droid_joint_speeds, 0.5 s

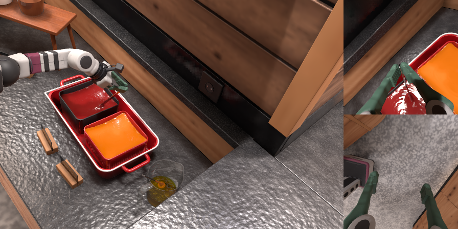R joints 26 57 67 53 -101 -12, 411 -569 171, 0 0 -100, 0 -100 0, 100. L joints 2 71 45 -81 36 -46, 430 683 198, 66 28 -70, 24 -96 -16, 3. Torso joints 735. Camera 519 -242 1082, 8 68 -73, 99 5 16

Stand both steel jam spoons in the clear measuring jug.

[0.00, 0.00, 0.00, 0.00, 0.00, 0.00, 0.00, -0.34, 0.17, -0.07, 1.57, 0.31, -1.11, 1.00, 0.000]
